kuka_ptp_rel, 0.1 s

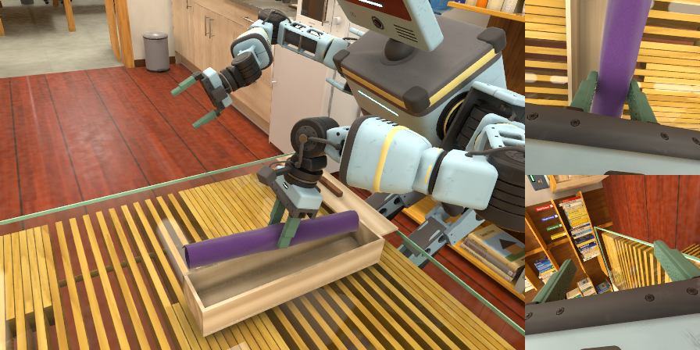R joints 147 61 -116 124 -148 53 -7, 620 -264 172, 88 9 -47, -47 -5 -88, 110. L joints 140 49 -102 110 84 -80 61, 558 242 111, 28 3 -96, -1 -100 -3, 42. Torso joints 274. Base. Camera 835 773 617, -34 -78 -53, -93 37 5

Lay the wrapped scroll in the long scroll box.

L: PTP_REL {A1 0.15, A2 1.15, A3 0.09, A4 1.25, A5 -0.06, A6 -0.56, A7 2.04}
L: GRIP(32.1)
